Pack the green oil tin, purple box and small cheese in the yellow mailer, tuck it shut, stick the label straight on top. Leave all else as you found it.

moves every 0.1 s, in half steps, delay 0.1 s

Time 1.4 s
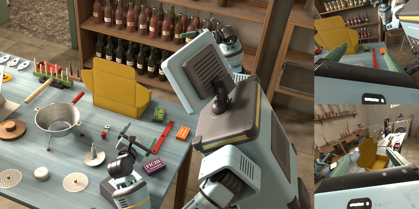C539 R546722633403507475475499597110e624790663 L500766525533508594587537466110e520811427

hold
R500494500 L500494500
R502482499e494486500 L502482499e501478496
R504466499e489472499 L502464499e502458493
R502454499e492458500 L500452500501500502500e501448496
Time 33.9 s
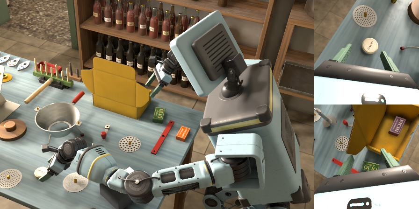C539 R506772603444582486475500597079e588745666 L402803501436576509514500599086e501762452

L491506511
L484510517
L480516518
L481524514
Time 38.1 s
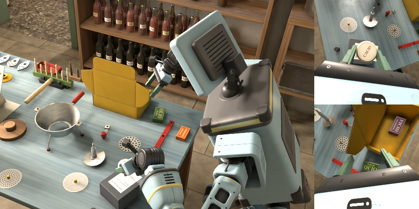C539 R506773603444582485475500597079e588745666 L487773484458577549577501564057e543744389

L508498498
hold
hold
hold
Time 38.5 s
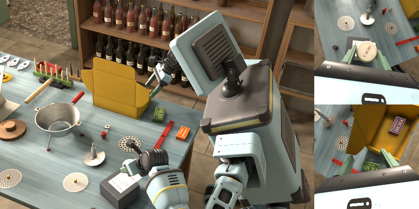C539 R506773603445582486475500597079e588745666 L490772484460576551578500562057e545743387

B500499501
B499497502
B498495504
B497492506
B496489508
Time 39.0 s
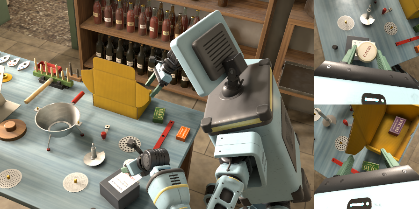C539 R506773604445582485474500597079e588745667 L491772484459576550578500563057e547743388

B495486510
B494483512
B493480514
B493478516
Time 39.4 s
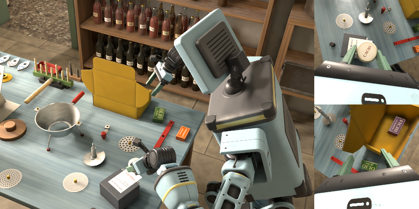C539 R507773606445582483471500596079e587745671 L496772486458576549576500565057e554743391

B492476517
B491474519
B490472520
L501498502 B490470522
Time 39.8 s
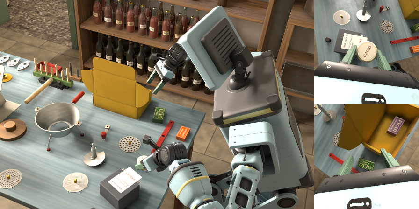C539 R509773609446582481467500594079e585745679 L503772489456576547572500569057e567743398

B490468523
B489467524
B488465525
B488464526
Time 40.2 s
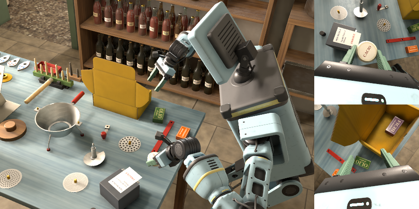C539 R510773615448582477459500591079e581745689 L514772495452576543567500574057e583743408

B488463527
B488462528
B487461528
B487461528
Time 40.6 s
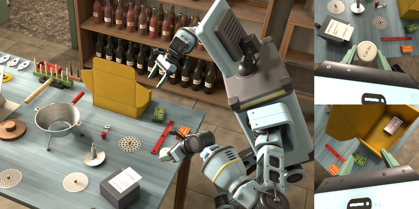C539 R512773621450582472452500588079e576745701 L526772501448576539560500580057e601743420

B487461529
B487460529
B487460529
B487460528
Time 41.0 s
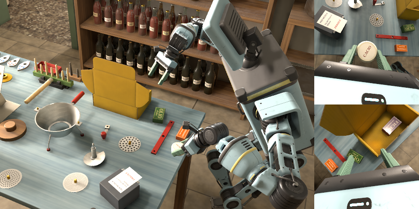C539 R513773626452582468445500584079e570745713 L536772508446576535554500584057e620743435

B487461528
B487462528
B488463527
B488464526
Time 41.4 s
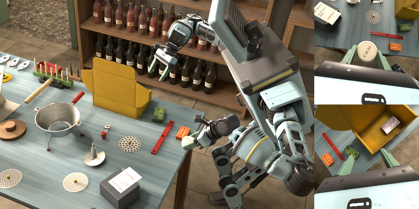C539 R513773634455582464437500578079e563745724 L548772518442576529545500589057e636743452

B488465525
B489467524
B490468523
B490470522
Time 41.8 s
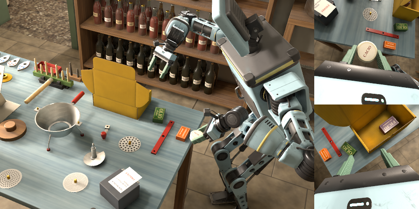C539 R513773640458582461432500573079e556745733 L556772527440576525539500592057e650743468

B490472520
B491474519
B492477517
B493479516
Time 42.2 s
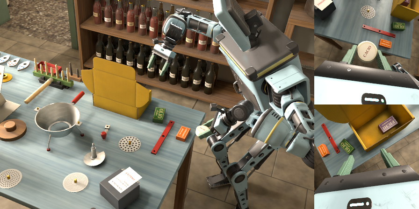C539 R513773644461582458428500569079e549745741 L562772534439576522533500594057e660743482

B494481514
B494483512
B495486510
B496489508
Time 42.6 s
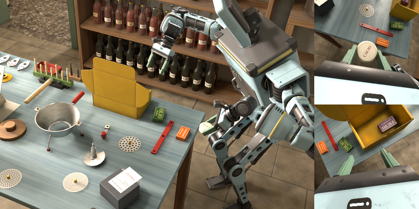C539 R512773647463582457425500566079e544745745 L567772540438576519529500596057e667743491

B497492506
B498495504
hold
B500499501
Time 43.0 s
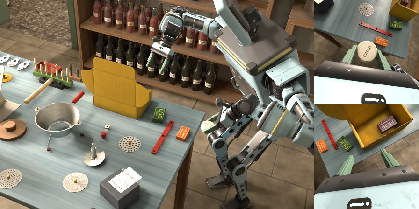C539 R512773648463582456423500564079e542745747 L568772542438576518527500596057e670743496

B500497502
B501495503
B501493505
B501491506
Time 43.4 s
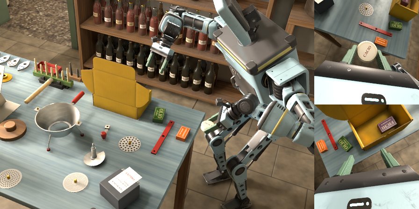C539 R511773649464582456423500564079e541745748 L568772542438576517527500596057e670743497

B501488508
B502486510
B502484511
B503482512
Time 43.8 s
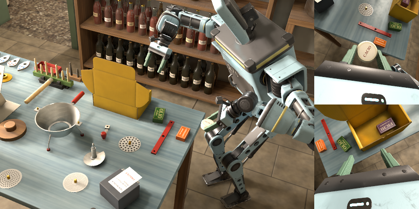C539 R509773650465582455421500562079e536745749 L568772545437576516524500597057e671743502

B503480514
B503478516
B503476517
B504474518
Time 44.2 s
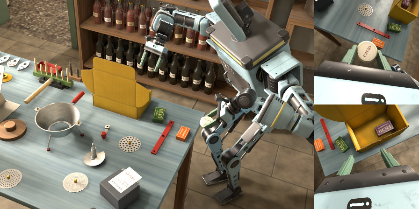C539 R504773651467582453419500558079e527745752 L568772550437576513520500598057e672743511

B504472519
B504471520
B504469522
B505468523
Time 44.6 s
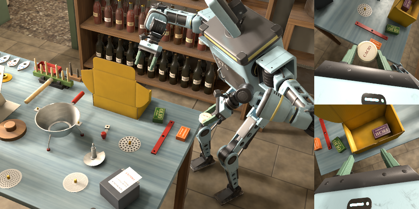C539 R497773654470582451415500553079e515745755 L567772556436576509514500599057e674743523

B505467523
B505465524
B505464525
B506463526
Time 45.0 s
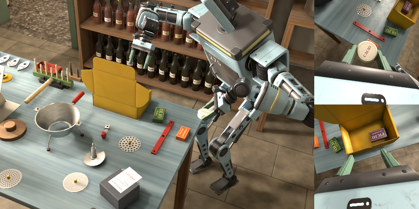C539 R490773655473582450412500548079e500745758 L566772562436576505508500600057e675743538

B506463526
B506462527
B506461527
B506461528
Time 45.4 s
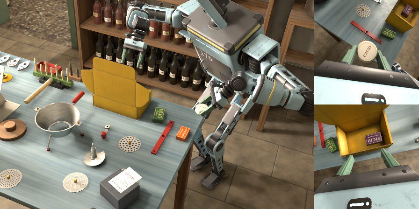C539 R480773657478582447408500539079e482745760 L564772571435576499498500600057e675743554

B506461528
B506460528
B506460527
B506460527
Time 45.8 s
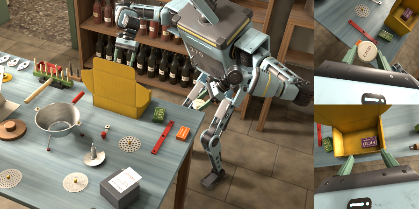C539 R470773658482582446405500531079e464745761 L562772579436576494490500599057e673743572

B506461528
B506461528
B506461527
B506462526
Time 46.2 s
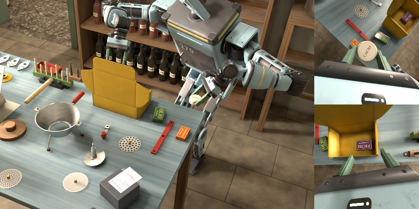C539 R460773658487582444403500523079e445745760 L558772587436576488481500598057e670743590

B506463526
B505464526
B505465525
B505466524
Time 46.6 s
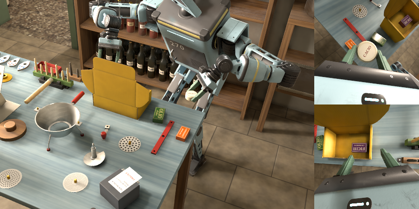C539 R451773657491582443401500515079e428745757 L554772594438576483474500596057e665743606

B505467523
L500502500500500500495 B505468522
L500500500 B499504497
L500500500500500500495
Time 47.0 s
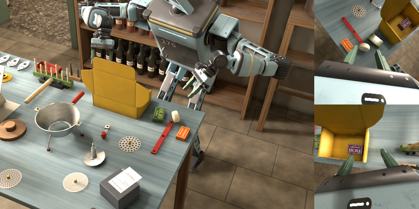C539 R443773656495582443400501509079e412745754 L550772601439577479467500595052e660743620

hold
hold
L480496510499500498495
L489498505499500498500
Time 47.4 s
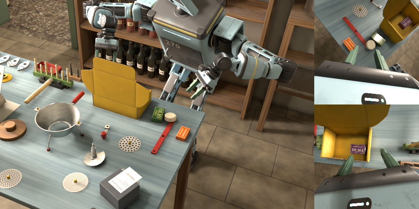C539 R447773656493582443401500512079e418745755 L552772598438576481470500595042e663743616

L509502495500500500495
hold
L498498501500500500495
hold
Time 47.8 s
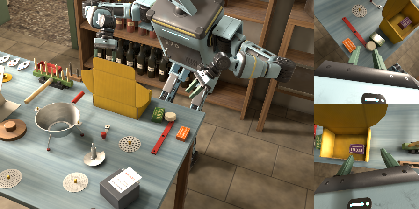C539 R447772656494582443401500512079e417745755 L553772598438576481470500595032e662743616

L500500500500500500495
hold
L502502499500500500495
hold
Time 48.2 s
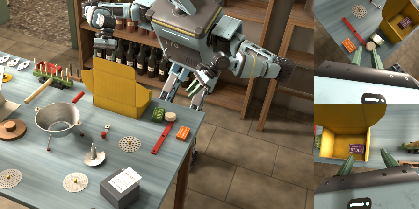C539 R447773656494582443401500512079e417745755 L552772598438576481470500595022e662743616

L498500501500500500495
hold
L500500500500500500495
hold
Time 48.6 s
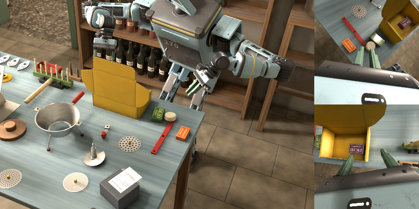C539 R446773656494582443401500512079e417745755 L552772598438576481470500595012e662743616

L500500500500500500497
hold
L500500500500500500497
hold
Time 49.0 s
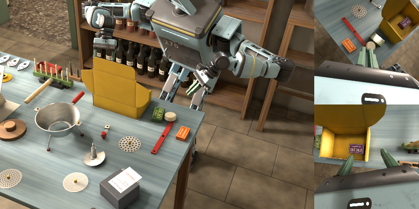C539 R446773656494582443401500512079e417745755 L552772598438576481470500595003e662743616

L498500501
L489500505
L474502512500502500500
L453504523501504498500
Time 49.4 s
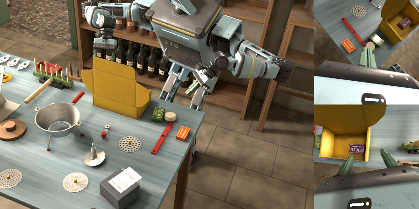C539 R446773656494582443401500512079e417745755 L550772599438576481470500595001e661743615

L434506530501506498500
L417506538499508498500
L408506542501508498500
L405506545501506498500e376524450
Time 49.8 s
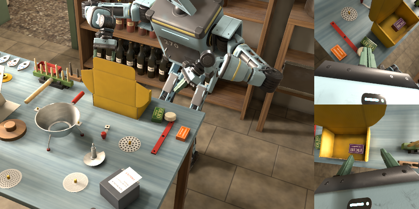C539 R446773656494582443401500512079e417745755 L535774606439577484475500597001e645750604

L403508544501504498500e373516461
L403510538499496498500e372516472
L403514531500486500500e368516484
L401516526500472500500
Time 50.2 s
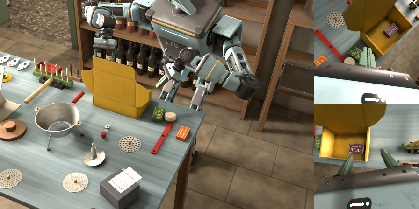C539 R446773656494582443401500512079e417745755 L513776614440579484475500597001e618755595

L401516519500462500500
L401518517501456502500
L402522515499452502500
L404522514498452501500
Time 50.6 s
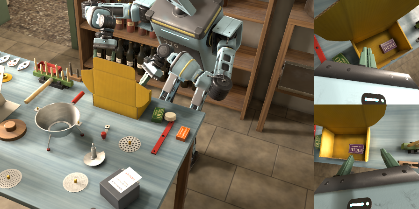C539 R446773656494582443401500512079e417745755 L491780618447578468448500585001e587758595

L405520516498452501500e374492555
L405520516499452502500e381468561
L407522516499452502500e389450567
L417520515501458502500e401458572
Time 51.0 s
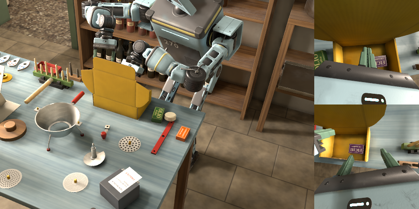C539 R446773656494582443401500512079e417745755 L470784621462577449421501561001e559755607

L431516513501464502500e420464568
L452512508500474500500e445478554
L471506502500486500500
L487504500
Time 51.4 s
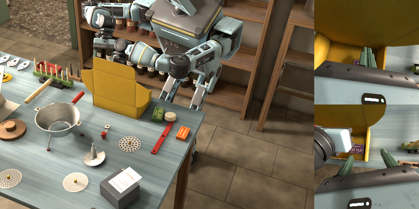C539 R446773656494582443401500512079e417745755 L457787624475577441408501540001e541748621

L498502499501498502500
L500500500
hold
L502500499500502500500
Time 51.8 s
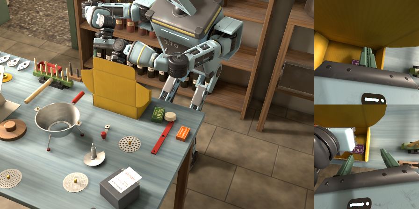C539 R446773656494582443401500512079e417745755 L456787624475576440408500538001e539748623

L512498498500506500500
L527496498499512498510
L549492496499522498500
L570488496502532499520
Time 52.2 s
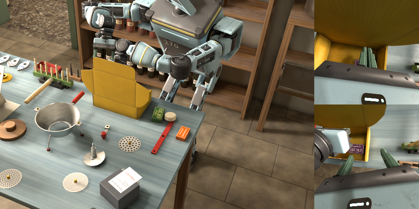C539 R446773656494582443401500512079e417745755 L460787624472576442411501545010e542748620

L591486496502540499500
L601486497499544498510
L606484497499546498500
L604484498501548498511
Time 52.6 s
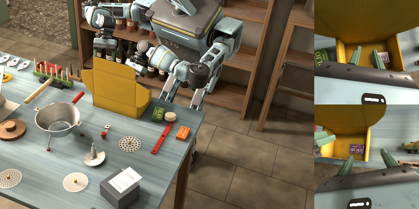C539 R446773656494582443401500511079e417745755 L480784623456577454428501569033e562747604

L604486498501548496500e636488451
L606488497499548496511e643486463
L603492494499548498500e652490477
L598500487501548498507
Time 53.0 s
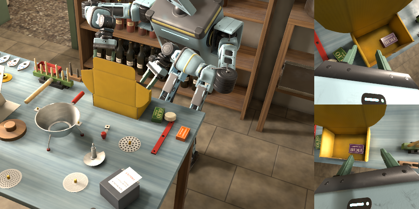C539 R446773656494582443401500511079e417745755 L503781623444578472457502590055e591745593

L588514473501548496500
L578530462501550496506e645500523
L565542453501550496500e617494529
L555546448501546496507
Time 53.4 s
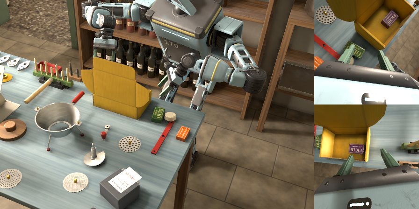C539 R446772656494582443401500511079e417745755 L522785617440580494493502600069e624745595

L550548445501546498500
L550548443499546498500
L549548448499544498506
L548546452499542496500
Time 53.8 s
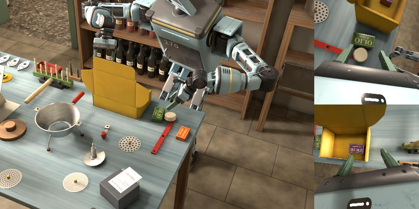C539 R446773656494582443401500512079e417745755 L533796605443581515527501596081e640747601

L540538459499536496500
L527526471499526498500
L516516483500514500500
L507508494500506500500
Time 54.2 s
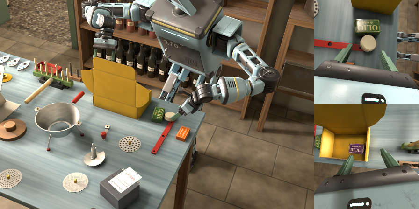C539 R446773656494582443401500512079e417745755 L541803597449582528548500588082e643749602

hold
hold
hold
L493500506
L489502512
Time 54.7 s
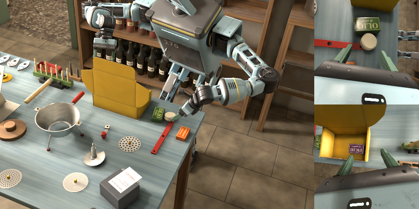C539 R446773656494582443401500512079e417745755 L541804597450582529549500587082e643750602

L482510516
L477516520e481500491
L478522517
L483526512
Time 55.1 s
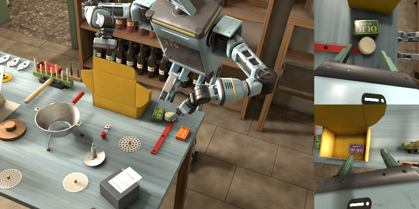C539 R446773656494582443401500512079e417745755 L537806600450582529549500587082e640750601

L488532508
L489530505500500500494
L493522504
L497514503
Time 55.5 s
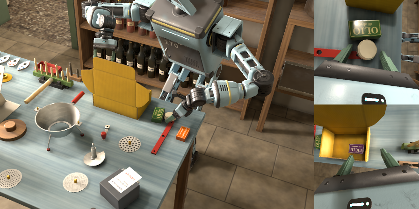C539 R446773656494582443401500512079e417745755 L534812602450582529549500587077e636753600

L498506501
hold
hold
L500500500500500500476
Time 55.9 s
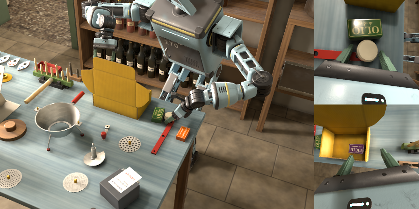C539 R446773656494582443401500512079e417745755 L534814602450582529549500587076e636754600

hold
hold
hold
hold
hold
